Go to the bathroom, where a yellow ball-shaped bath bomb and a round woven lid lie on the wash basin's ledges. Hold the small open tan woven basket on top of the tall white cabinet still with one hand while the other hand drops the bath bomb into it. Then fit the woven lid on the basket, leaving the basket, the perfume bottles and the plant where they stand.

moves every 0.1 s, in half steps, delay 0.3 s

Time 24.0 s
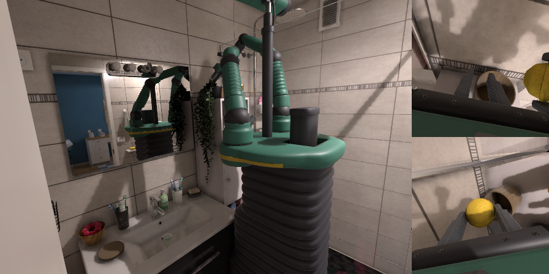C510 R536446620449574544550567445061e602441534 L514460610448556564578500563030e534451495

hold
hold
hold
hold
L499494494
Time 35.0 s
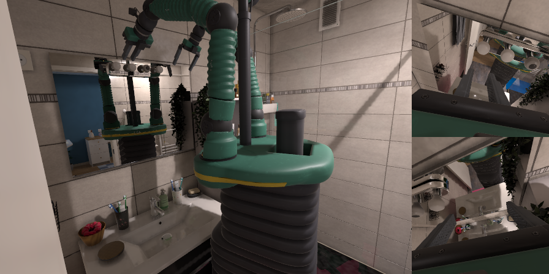C510 R458442542446579530569521569110e547440492 L407442468431547556563499578030e517440392

B501543538
B501534529
B501523520
B500511510
hold
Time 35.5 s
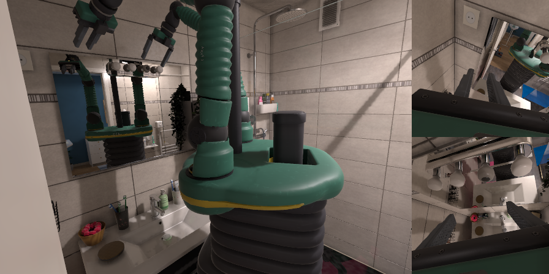C510 R430442503442579521557521579110e526440469 L392442421423547544550499587030e512440365

hold
hold
hold
hold
hold
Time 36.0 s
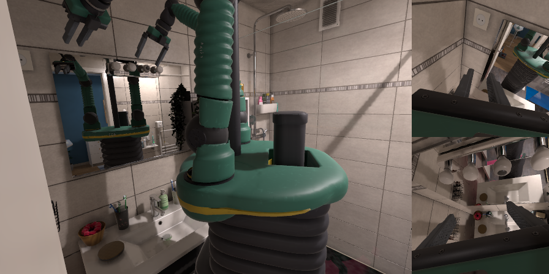C510 R430442502441579520556522580110e524440466 L392442420423547543548500588030e511440363

hold
hold
hold
hold
hold
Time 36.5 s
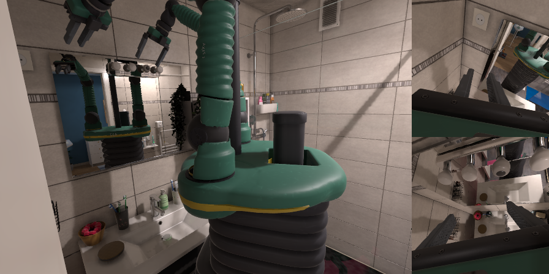C510 R429442500441579520555521580110e524440466 L391442418423547543548499588030e511440362

R504498505
hold
hold
hold
hold
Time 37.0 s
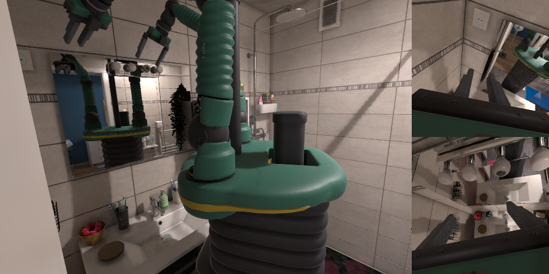C510 R429442501441579520556522580110e524440466 L392442419423547543548499588030e512440362

R494536472504490498500
R485574447505480498500e550494469
R484592435506476495500e554496474
R483598427506474495500
R482600431506474495500
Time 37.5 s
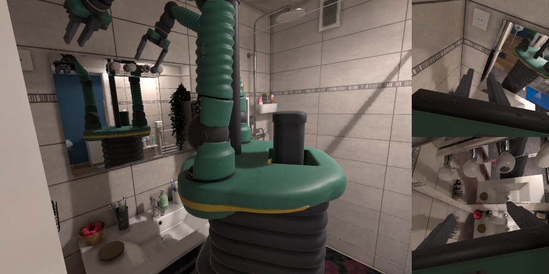C510 R427449497441579518551519584110e528440463 L391442419423547543548499588030e511440362

R480592436505476496500
R480594436505476496500
R480592436506476495500
R483592437507476497500
R484594439507476497500
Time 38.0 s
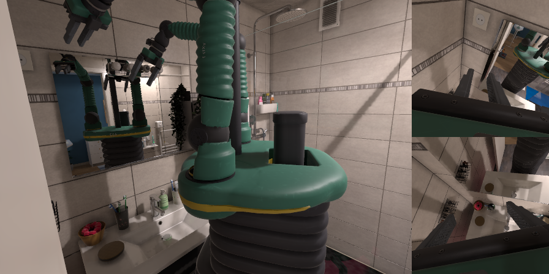C510 R422475480441581509532512594110e536439460 L392442419423547543548499588030e511440363

R485594441505478496500
R484594446505478496500
R484596450503480497500
R486598454504482498500
R487600460504484498500
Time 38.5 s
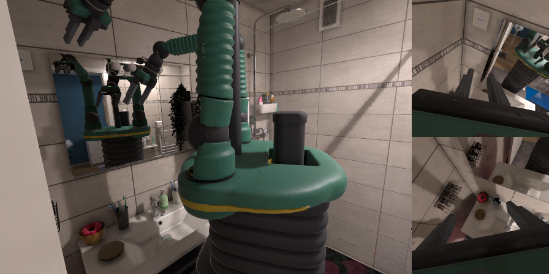C510 R416500464444583502512506599110e533439460 L392442419423547543548499588030e511440363

R487598462504486498500
R487600466504488498500
R489602470504488498500
R489604474502490499500
R488604477502492499500
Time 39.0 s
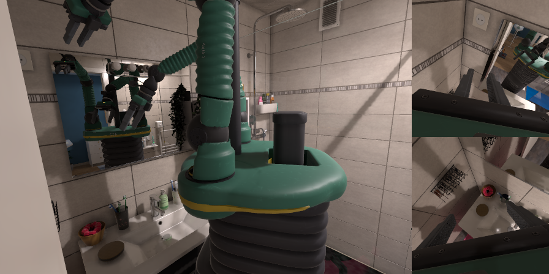C510 R412527454446584497498502600110e522440460 L391442419423547543548499588030e511440363

R489604481502494499500
R492606486500494500500
R491608491500496500500
R491610495
R492610497
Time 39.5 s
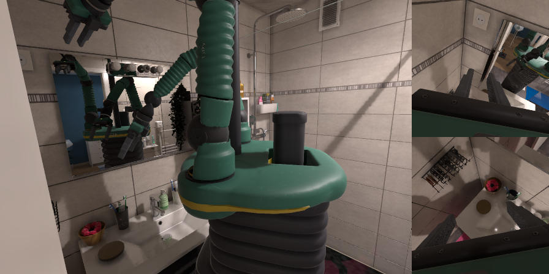C510 R409555448447585495491500600110e503446459 L391442419423547543548499588030e512440362

R491610500
R492610501
R492610501
R492610501
R490610502
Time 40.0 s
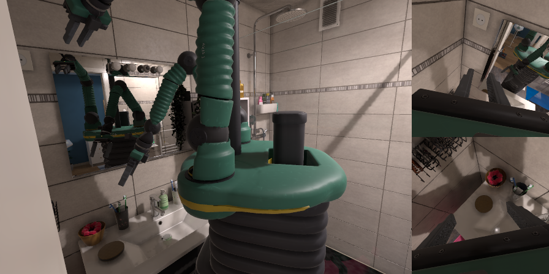C510 R406585447448585494490500599110e482460453 L391442419423547543548499588030e512440362

R490610502
R489608500
R487606499e452598502
R483602501e458600514
R479600503e465602520
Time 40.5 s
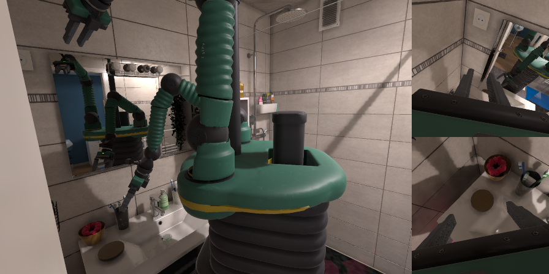C510 R403614447448585495490500599110e466483448 L391442419423547543548499588030e512440362

R477598502
R476596500
R473592499
R473592499
R474586501
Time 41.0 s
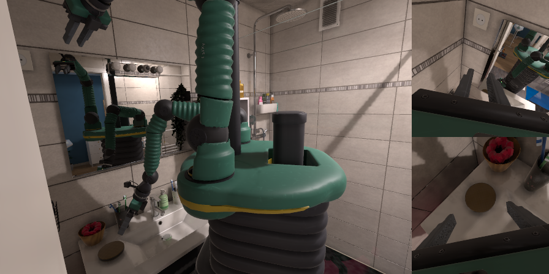C510 R397641446448585495490500599110e458509450 L391442419423547543548499588030e512440362

R486554502
hold
hold
hold
hold
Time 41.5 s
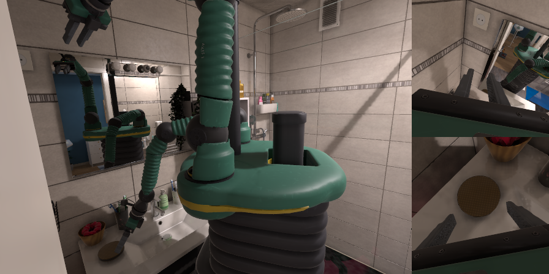C510 R392658445448585495490500599110e458528451 L391442419423547543548499588030e512440362

hold
R501498502
R499498503
hold
hold
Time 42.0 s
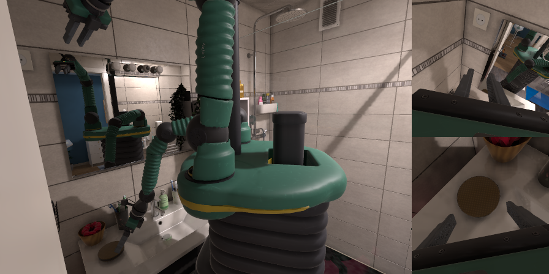C510 R392658446447585495490500600110e458528451 L391442419423547543548499588030e512440362

hold
R498514501
R494530501
R491538500
R490534498
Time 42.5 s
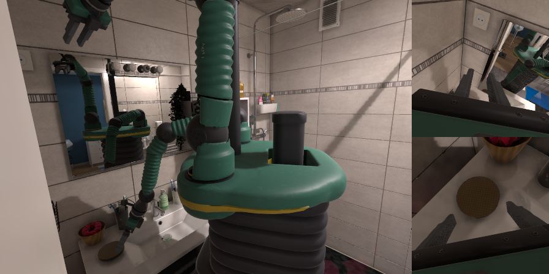C510 R391659446447585495490500600110e458529451 L391442419423547543548499588030e512440362

R490528498
R490520498
R488512499
R488504499
R489500500
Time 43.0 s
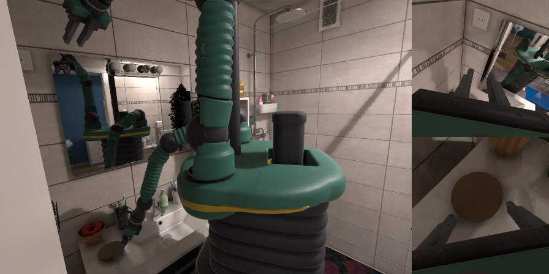C510 R388669445448585495490500600110e461541452 L391442419423547543548499588030e512440362

R489498500
R491498500
R491496500
hold
hold
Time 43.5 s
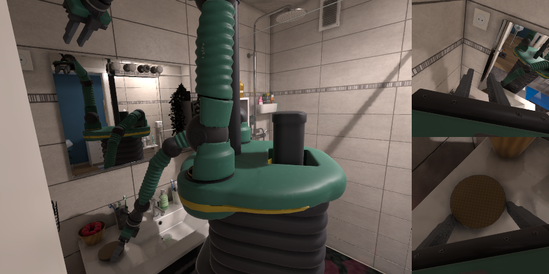C510 R384670445447585495490500600110e462546452 L391442419423547543548499588030e512440362

hold
hold
hold
hold
hold
